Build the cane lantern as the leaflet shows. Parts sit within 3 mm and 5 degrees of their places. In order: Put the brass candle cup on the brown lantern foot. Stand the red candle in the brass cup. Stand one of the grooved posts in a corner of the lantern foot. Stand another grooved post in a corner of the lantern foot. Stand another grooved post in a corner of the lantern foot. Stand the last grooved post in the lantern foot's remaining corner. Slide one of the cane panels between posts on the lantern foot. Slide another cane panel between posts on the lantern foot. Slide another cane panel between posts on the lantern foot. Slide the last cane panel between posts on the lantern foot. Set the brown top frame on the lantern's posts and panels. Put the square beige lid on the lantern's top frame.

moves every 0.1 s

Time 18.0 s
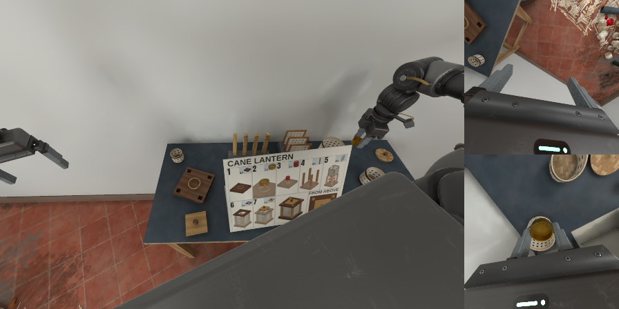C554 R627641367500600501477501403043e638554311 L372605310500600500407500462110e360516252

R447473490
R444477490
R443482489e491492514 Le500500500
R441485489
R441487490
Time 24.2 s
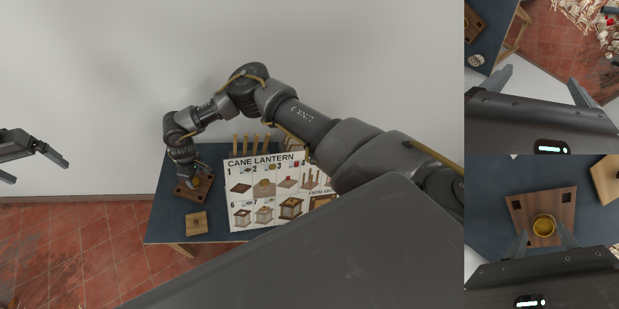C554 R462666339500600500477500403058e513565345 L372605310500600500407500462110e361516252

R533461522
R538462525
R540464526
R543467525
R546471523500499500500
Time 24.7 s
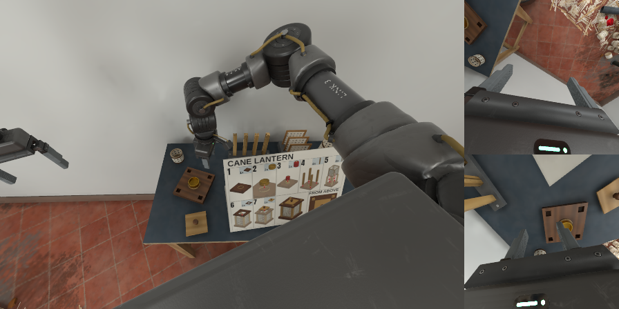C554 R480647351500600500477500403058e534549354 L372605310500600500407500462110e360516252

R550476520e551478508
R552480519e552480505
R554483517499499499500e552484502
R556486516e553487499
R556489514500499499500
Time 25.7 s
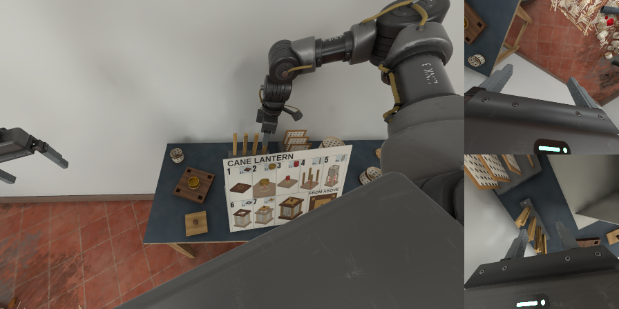C554 R535633366500600500481500402058e588538350 L372604310500600500407500462110e360516252

R558497510e547497480
R558498510500499499500
R559498509500499500500
R560499507500498500500
R561500504
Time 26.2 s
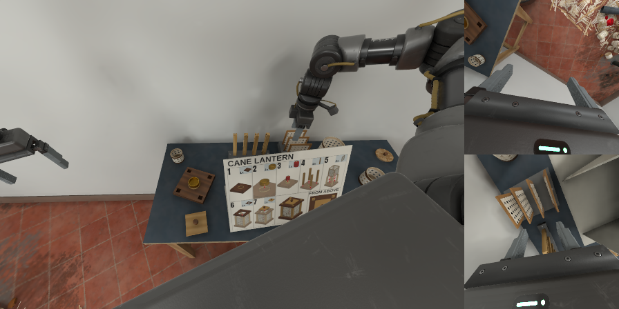C554 R565632370499600500484500401058e611539339 L372605309500600500407500462110e360516252

R559501501500498499500
R559503497
R558505493500498499500e535508468
R558507487
R555509480501499500500
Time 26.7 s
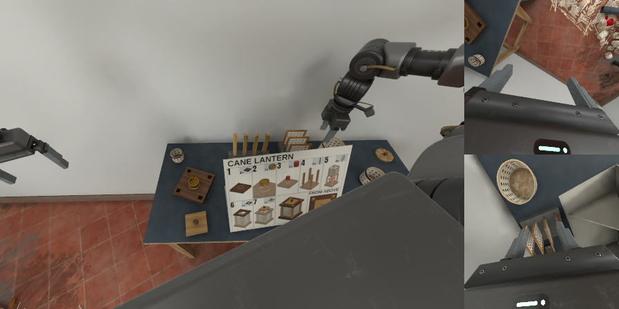C554 R594634368500600500487500401058e628544323 L372605309500600500407500462110e360516252

R550513472500499500500
R543516465
R535518458500499499500
R527519452e524518451 Le500500500
R519520448e521508453
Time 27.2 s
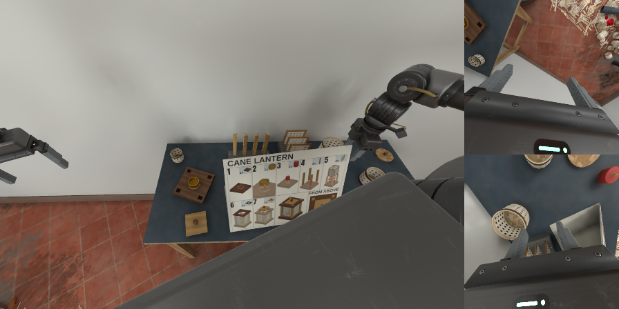C554 R613641352500600500488500401058e643556301 L372605309500600500407500462110e360516252

R514521444500499499500e518500454
R509522442500499500500e515501454
R505521445e512502456
R505522445e509503457
R505522445e508502455
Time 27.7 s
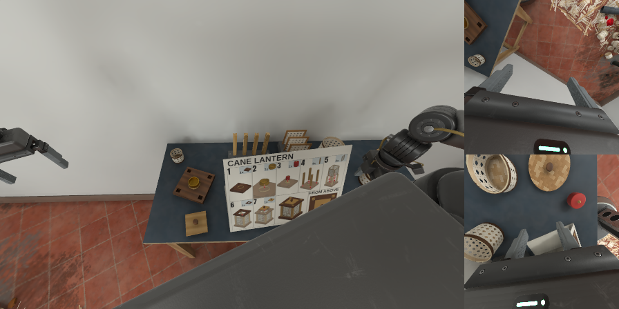C554 R618651325500600500490500401058e650557279 L372604310500600500407500462110e360516252

R505522446e505502457
R505522448e503504457
R504521459e501506466
R502518474
R501513488
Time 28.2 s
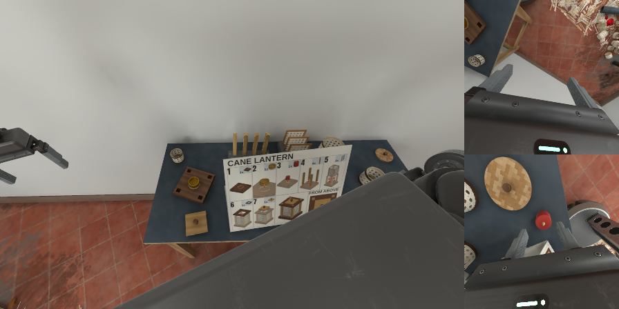C554 R621663301500600500489500401058e651559261 L372604310500600500407500462110e360516252

R500506496
hold
hold
hold
R500504501
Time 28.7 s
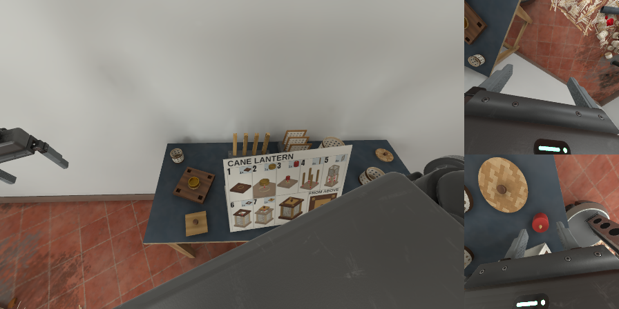C554 R621665299500600500489500401058e651559260 L372605310500600500407500462110e360516252

R500509501
R500517502
R500521501
R499519501
R499513500e499507505
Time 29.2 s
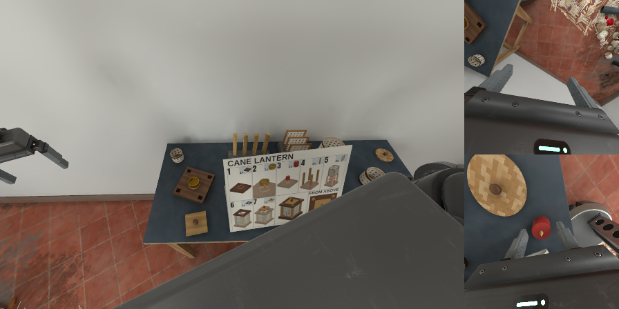C554 R620673300500600500489500401058e651562264 L372605309500600500407500462110e360516252

R500507501e499506501
hold
R500500500
hold
hold
R500500500500499500460
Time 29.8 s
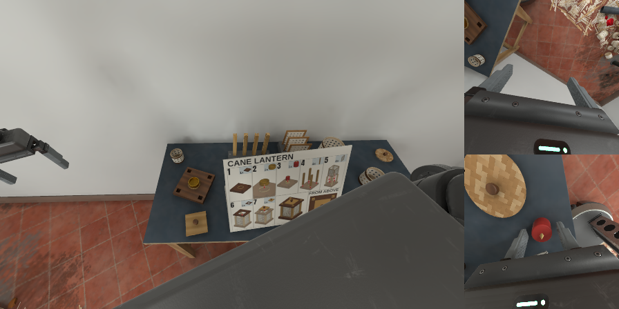C554 R620675300500600500490500401058e651564265 L372605310500600500407500462110e360516252

R500500499500499500460
R500500499500500500460
R500499500500500500460
R500499500500500500460
hold
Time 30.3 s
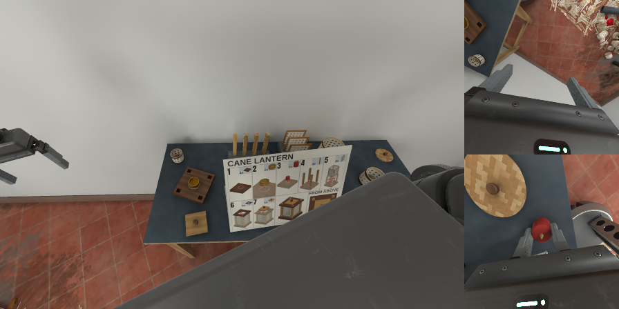C554 R620675300500600500490500400036e651564264 L372605310500600500407500462110e360516252

R499496500
R499489500
R499478506
R499466515e501487502
R498460528e501486512
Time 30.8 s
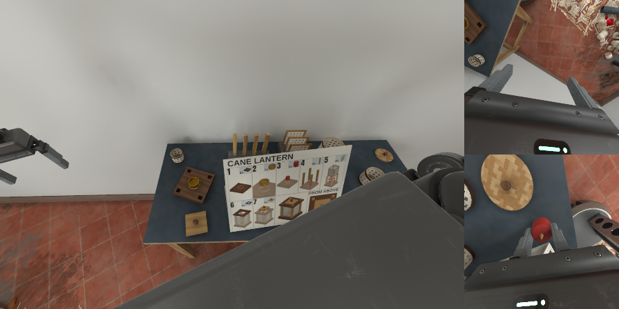C554 R620664304500600500490500400036e651560264 L372605310500600500407500462110e360516252

R497463540e499490526
R496470550e497493539
R495477555e494496546
R495480558e491497549
R495483557e489498548
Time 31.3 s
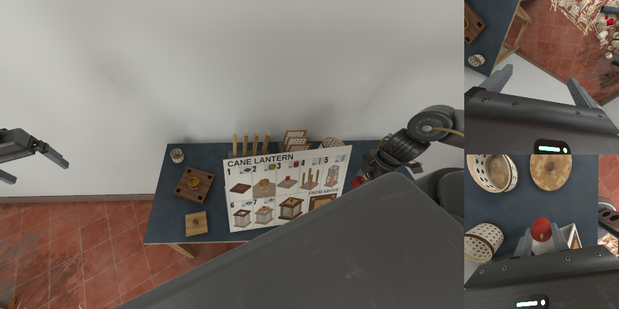C554 R618651329500600500490500400036e649557282 L372605309500600500407500462110e360516252

R493482557
R490482556
R484482554
R476482551
R466481543
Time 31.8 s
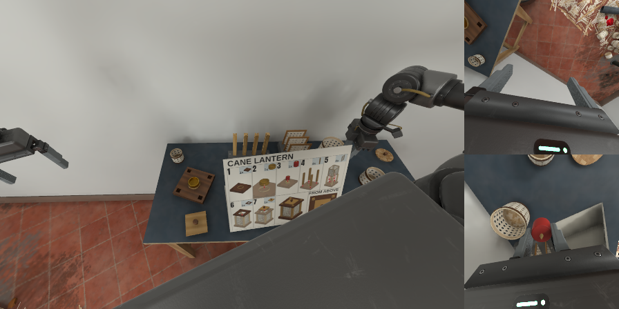C554 R610642356500600500490500400036e641554305 L372605309500600500407500462110e360516252

R457481534
R450482526e473490539
R446483518e471489537
R443485511e470484535
R442486505e468480533
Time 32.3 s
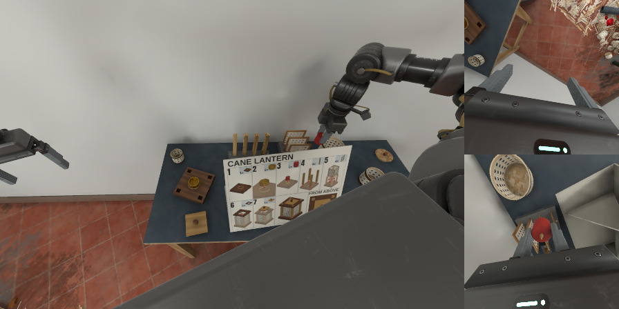C554 R584634366500600500490500400036e627550325 L372605309500600500407500462110e360516252

R441486501e467479531
R443488497e464478529
R442488494e461480528
R442489492
R442490490
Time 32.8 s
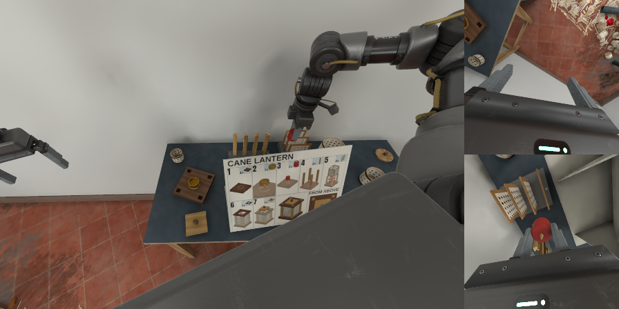C554 R555628364500600500490500400036e609539340 L372605310500600500407500462110e360516252

R442491489e455485523
R442491488e450481521
R442491487e450481518
R442492486
R442493487
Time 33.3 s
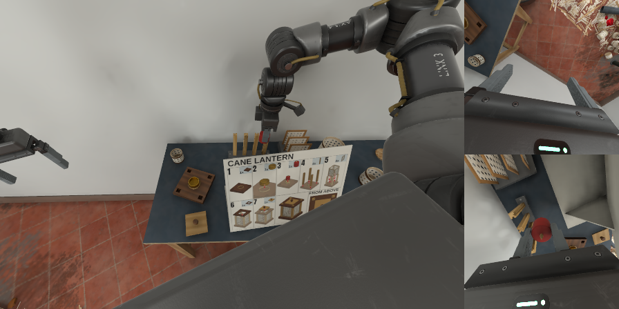C554 R526624358501600500490500400036e584531350 L372605310500600500407500462110e361516252

R442494487
R443496486
R442498486e443496505
R442500486e444497502
R442502485e443501499
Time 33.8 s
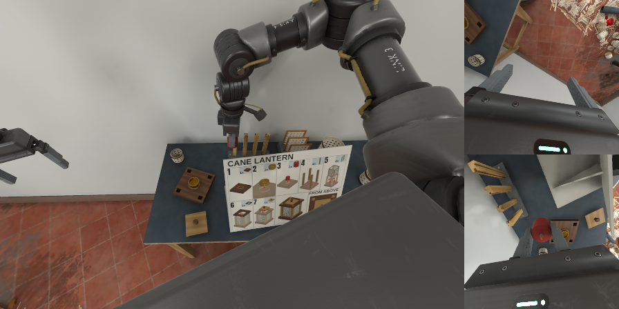C554 R497623352501600500490500400036e556530354 L372605310500600500407500462110e361516252

R443506484e443506496
R445511483e445510494
R448518483e447515492
R453527482e451523491
R460537482e456528490
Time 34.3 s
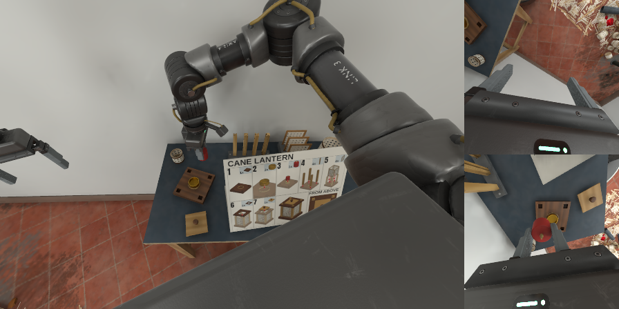C554 R471632343501600500490500400036e528536351 L372605310500600500407500462110e361516252

R467545483
R473550485
R479552488
R486552492
R492545496
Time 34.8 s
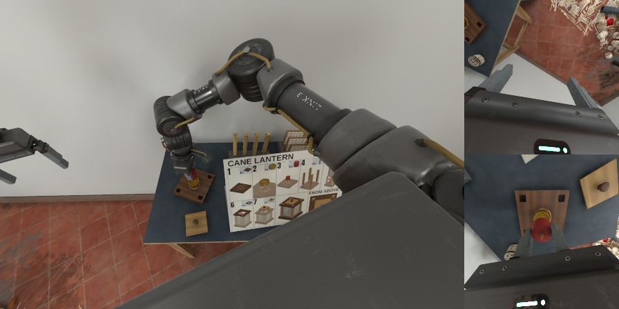C554 R460657337501600500490500400036e512555345 L372605310500600500407500462110e361516252

R498532499
R500518500
R501508500
hold
hold
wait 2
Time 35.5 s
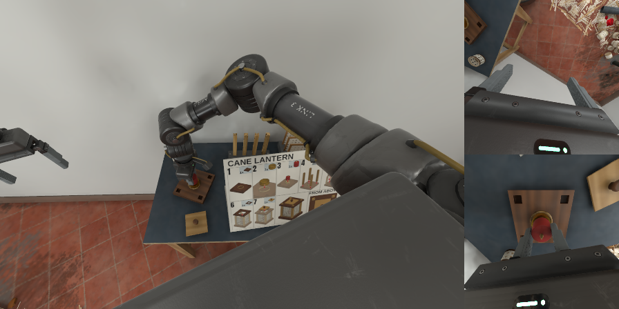C554 R459664337500600500490500400036e511562344 L372605310500600500407500462110e361516252

R500501501
R500502501
R500504500
R500505500
R500505500
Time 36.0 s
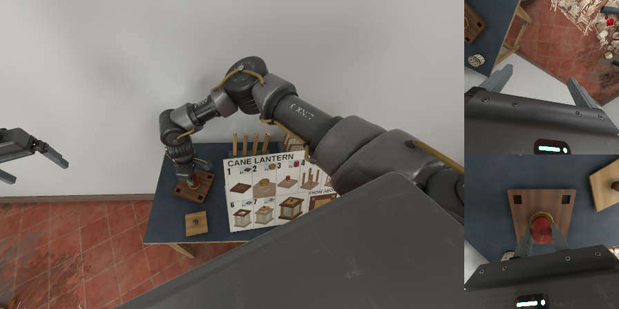C554 R459665337500600500490500400036e510563344 L372605310500600500407500462110e361516252

R500505500
R500505499
R501505499
R500505500
R500505500
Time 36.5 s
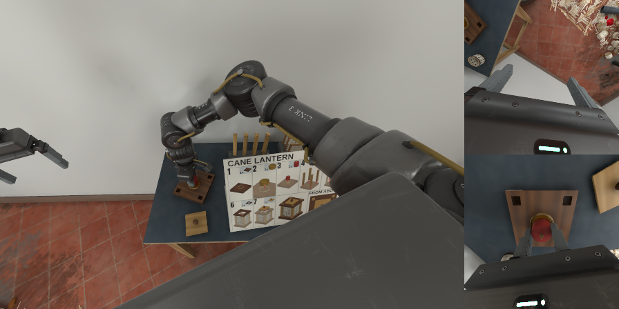C554 R459668337500600500490500400036e510565343 L372605310500600500407500462110e360516252

R500504500
R500503500
hold
hold
hold
R501500500500500500516
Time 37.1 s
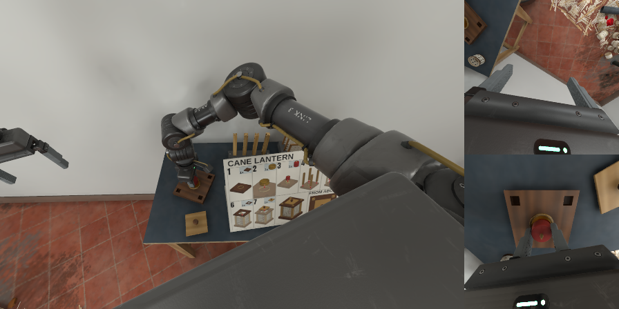C554 R459669337500600500490500400036e510566343 L372605310500600500407500462110e361516252

hold
hold
hold
R500496499
R500490499
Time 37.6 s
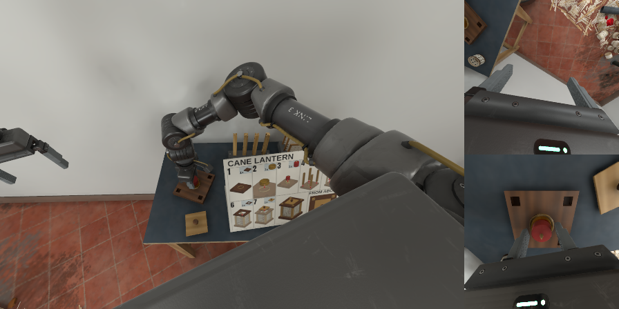C554 R460669337500600500490500400052e510566343 L372605310500600500407500462110e361516252

R500480501
R501469502
R508462507
R518461516500499500500
R528467525500498500500
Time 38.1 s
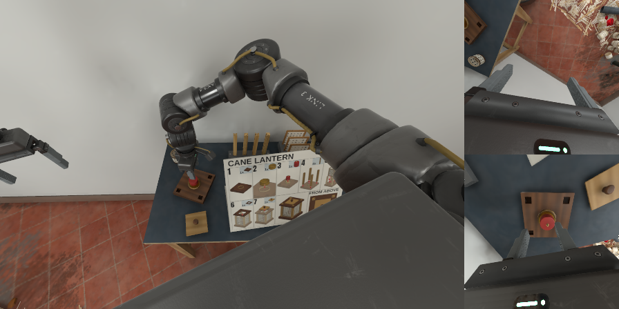C554 R464652341500600500491500400052e516556347 L372605310500600500407500462110e361516252

R535473531500497500500e537474516
R538478533499497500500e539478514
R539480535499497500500e540479512
R539480535500496500500
R538480535500496500500
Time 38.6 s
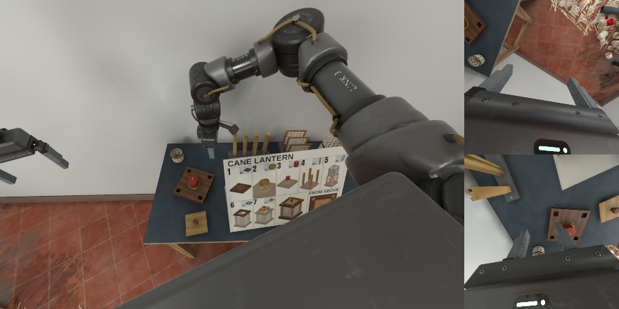C554 R483641358499600500497500400052e535544354 L372605310500600500407500462110e360516252

R538480534500496499500
R539481535500497499500
R537486533
R533496529500499500500e524493501
R524504521e516500501
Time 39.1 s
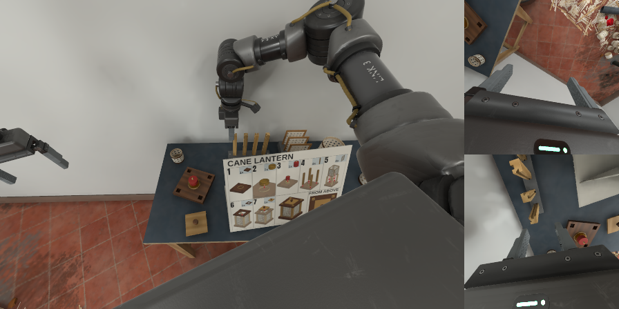C554 R500635374500600500501500400052e551538356 L372605310500600500407500462110e360516252

R514510512500499500500e507505501
R504511504
hold
R500501500
hold
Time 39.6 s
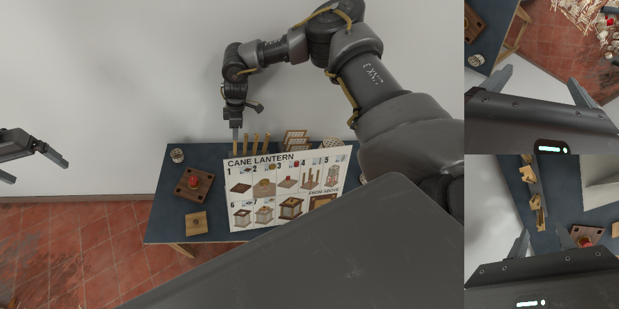C554 R503638376500600500502500400052e554540356 L372605309500600500407500462110e361516252

hold
R500506500500500500482
R500514501
R500526501500499500500
R500533501
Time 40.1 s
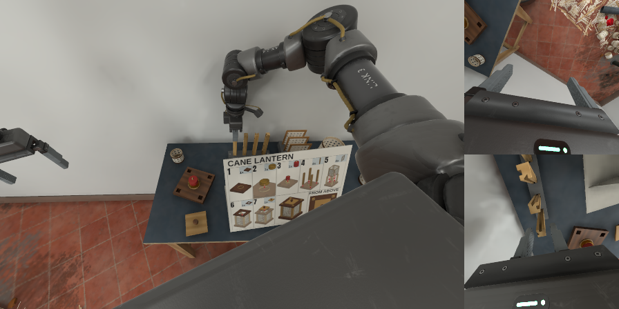C554 R503643376500600499502499400034e553544356 L372605310500600500407500462110e361516252

R501530501501499500500
R501521500
R500510500
hold
hold
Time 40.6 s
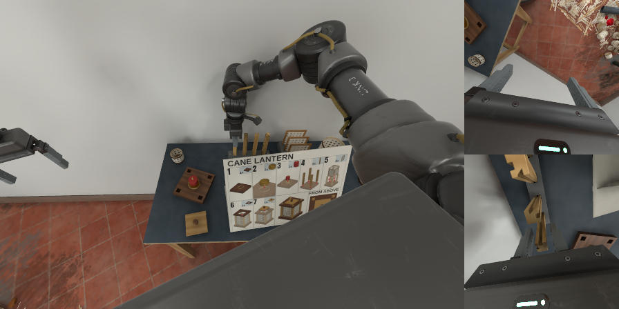C554 R503653376500600500503500400034e551551357 L372605310500600500407500462110e360516252

hold
hold
R500500500500500500466
hold
hold
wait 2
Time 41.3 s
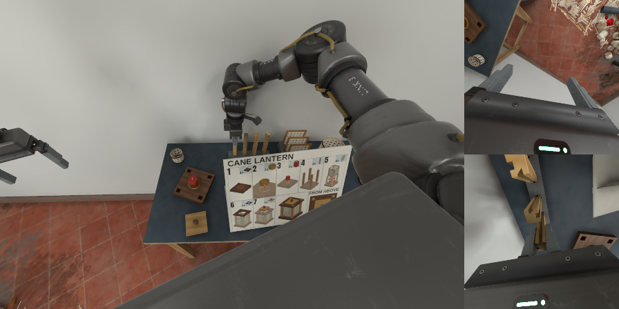C554 R503653376500600500503500400016e551551356 L372605310500600500407500462110e360516252

hold
R501496500
R501488500
R498477498
R493467494500501500500e500476499
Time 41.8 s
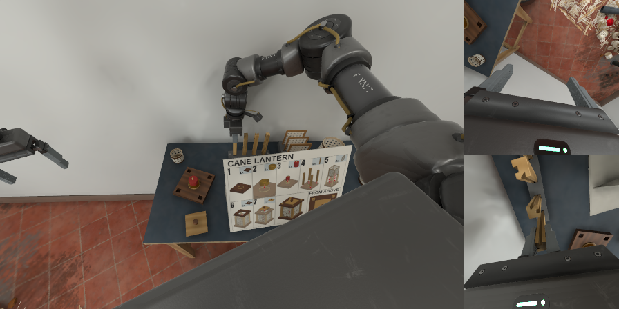C554 R502647376500600500503500400016e552548356 L372605309500600500407500462110e360516252

R482464486500502500500e490474497
R469468475500503500500
R459477466499504500500
R454481464499506500500
R453485463499508500500
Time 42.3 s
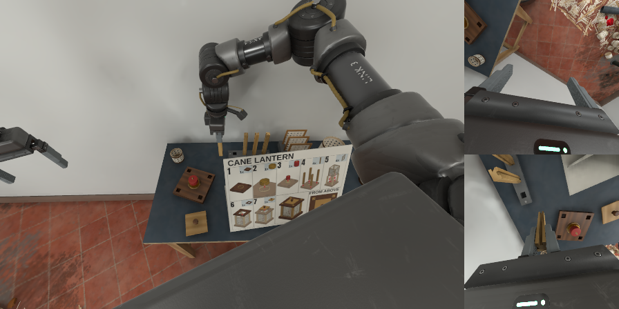C554 R485633362500600500495500400016e542538355 L372604310500600500407500462110e361516252

R453487462500509500500
R453488462500510500500e457494488
R453488462500511500500e452489483
R452490462500510500500e453487480
R453496461500509500500e453495478
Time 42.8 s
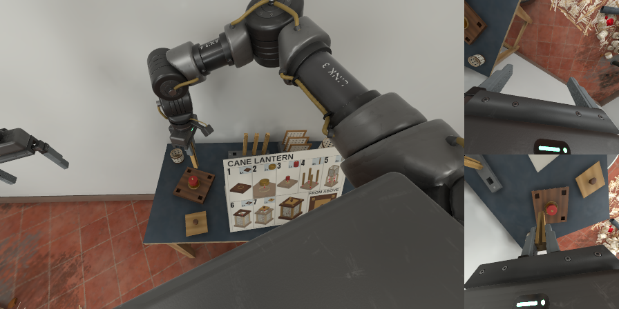C554 R461628343500600500478500402016e520535348 L372605310500600500407500462110e361516252

R454505463500508500500e454505477
R457515466500507501500
R465528473500505501500
R477541481500503501500
R488542490500502500500
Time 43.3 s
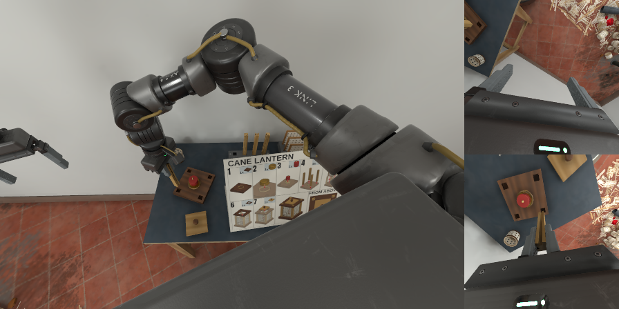C554 R444641330500600500469500405016e500544337 L372605310500600500407500462110e361516252

R496533497
R500518500
R501508500
hold
R500500500
hold
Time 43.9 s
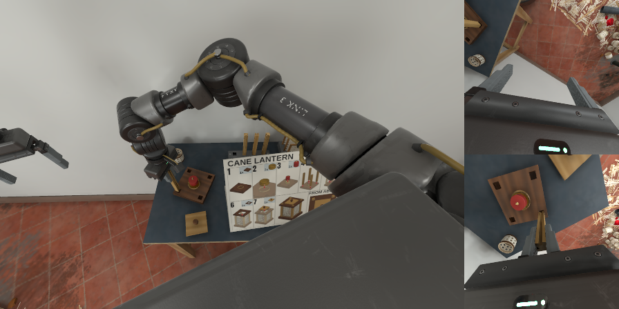C554 R443648329500600500468500405016e498551336 L372605310500600500407500462110e361516252

hold
R501501500
R501502500
R501503500
R500504500
R500505500
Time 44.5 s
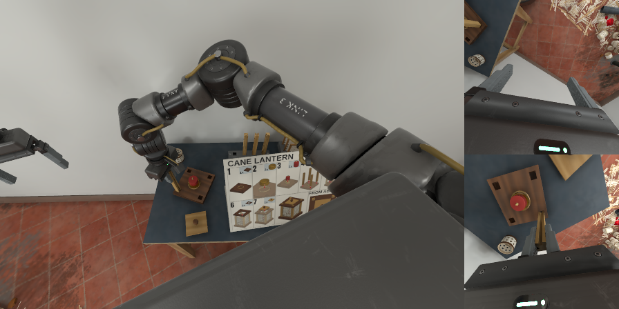C554 R444649329500600500468500405016e498552336 L372605310500600500407500462110e360516252

R500505500
R500505500
R500505500
R500505500
R501504500
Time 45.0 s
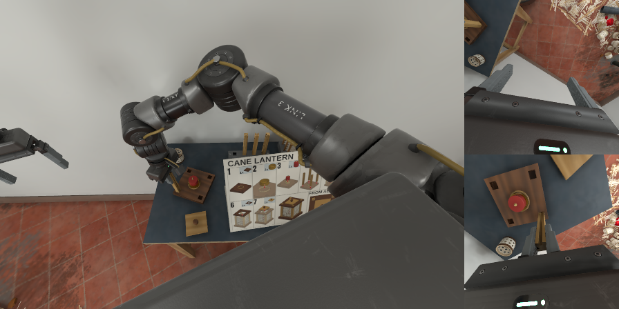C554 R443652329500600500468500405016e497554336 L372605310500600500407500462110e360516252

R501503500
hold
hold
R500500500500500500519
hold
hold
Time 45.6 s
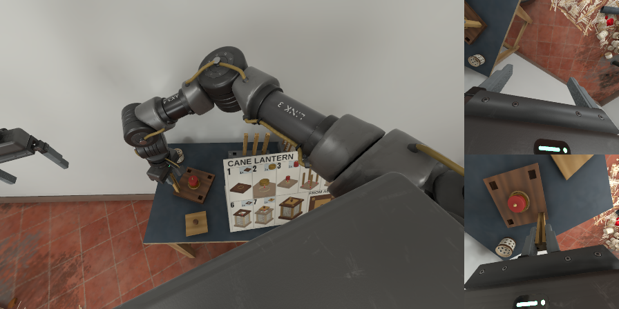C554 R444652329500600500468500405016e497555336 L372605310500600500407500462110e360516252

hold
hold
hold
R500496500
R500490500
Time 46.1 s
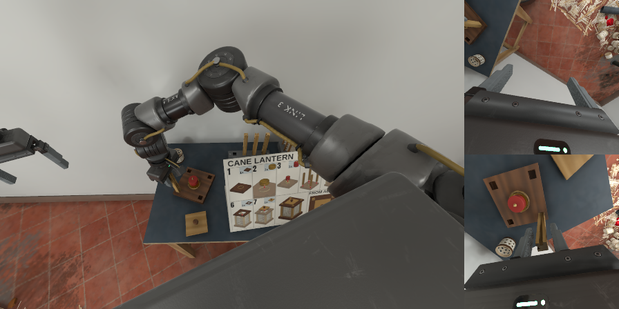C554 R444652329500600500468500405035e497555336 L372605310500600500407500462110e361516252

R500479500
R501466500
R504462502
R511469507
R522482515500499500500
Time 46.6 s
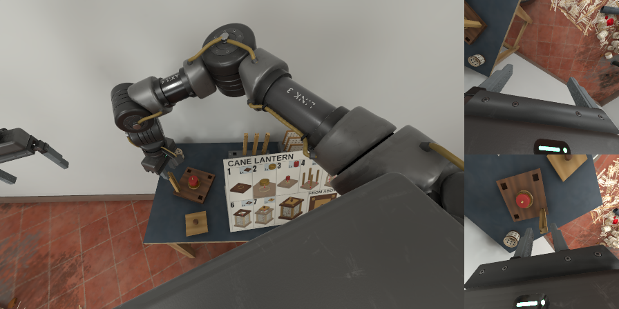C554 R445639330500600500468500405035e501545338 L372605310500600500407500462110e361516252

R535491523499497500500
R544496530499496500500
R548498532500495500500e545492523
R548498532500493500500e546491520
R548498531500491500500e546491517
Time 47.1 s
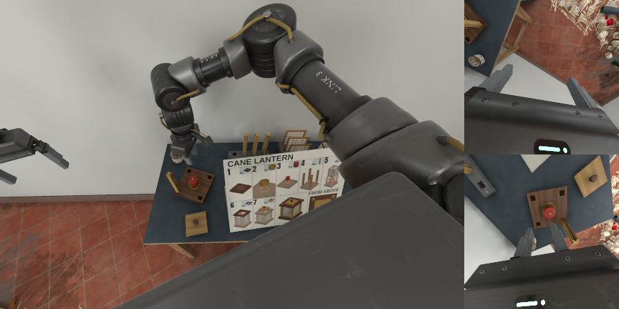C554 R463635342500600500474500403035e521541349 L372605309500600500407500462110e360516252

R548498532500491500500e545493514
R548498532500490500500
R548499532500490499500
R548498533500491499500
R548498532500492500500
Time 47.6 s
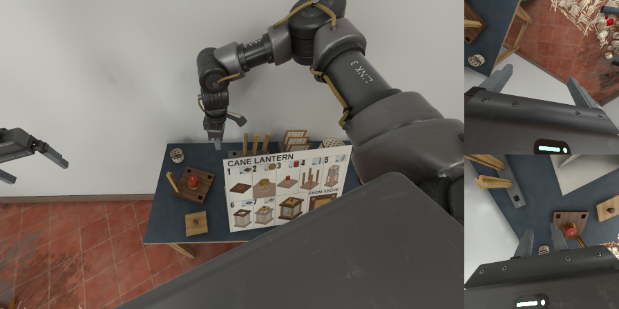C554 R490634360500600500492500400035e544538355 L372605309500600500407500462110e360516252

R548498532500493500500e542495503
R547499531500494500500e538493500
R544501530500496500500
R535507523500498500500
R523516515501499499500
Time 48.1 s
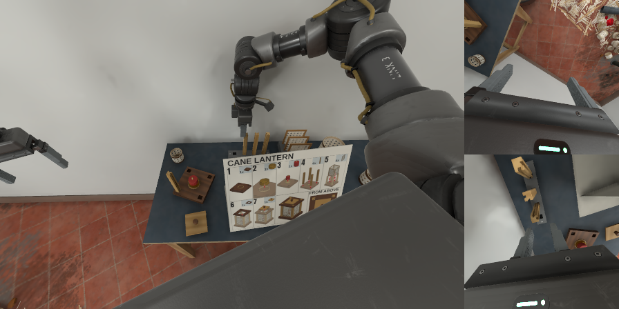C554 R510634374499600499501499400035e563536355 L372604309500600500407500462110e360516252

R511529507
R504540503
R500539501500500500500
R499531500
R500517500
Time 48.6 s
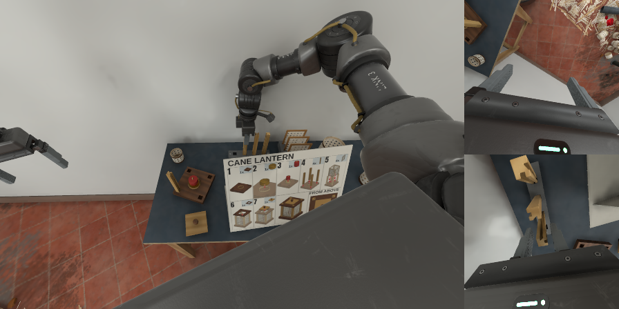C554 R515651376500600500502500400035e562547356 L372604309500600500407500462110e361516252

R500507499
hold
hold
hold
R500500500500500500466
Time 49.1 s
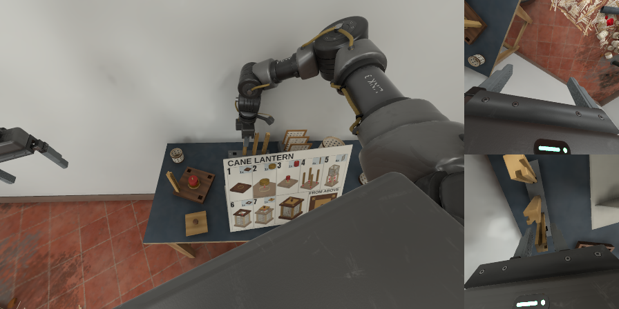C554 R515652376500600500502500400035e562549356 L372604310500600500407500462110e361516252

hold
hold
hold
hold
hold
R500498500
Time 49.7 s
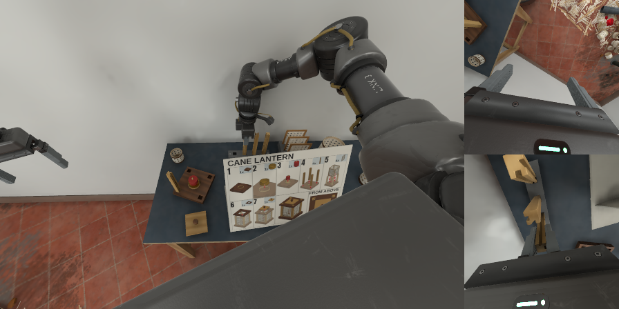C554 R515652376500600500502500400016e562549356 L372604310500600500407500462110e361516252

R500493500
R500485500e500487499
R498473499
R493464497500501500500
R481462493500502500500
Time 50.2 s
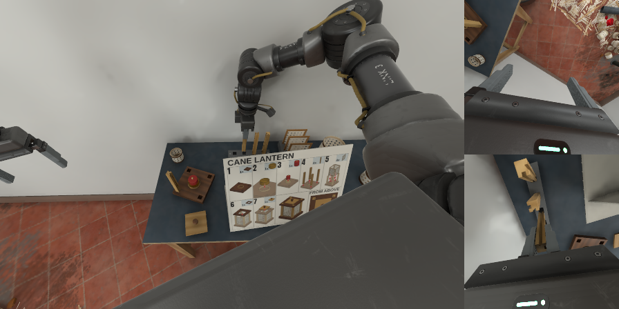C554 R513640376500600500501500400016e562541356 L372603310500600500407500462110e361515252

R469469488500504500500
R457479483499506500500
R451488481499507500500e458493498
R449497480500508500500e454499497
R448500480500510500500
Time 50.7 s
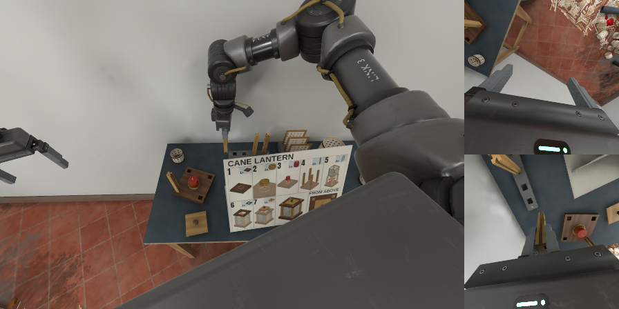C554 R491634367500600500490500401016e547537355 L372605310500600500407500462110e361516252

R448503480500511500500
R448502480500511500500
R448503480500510500500
R449503480500508500500
R449507480500507501500e453509482
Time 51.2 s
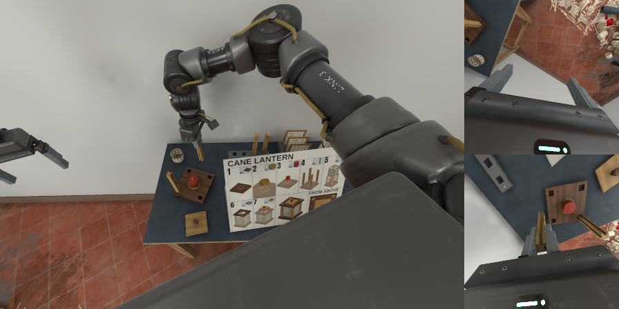C554 R465635358501600499473500404016e522542350 L372605309500600500407500462110e361516252

R454512482501505501500
R465521487501504500500
R479527492
R491526497500501501500
R498520499
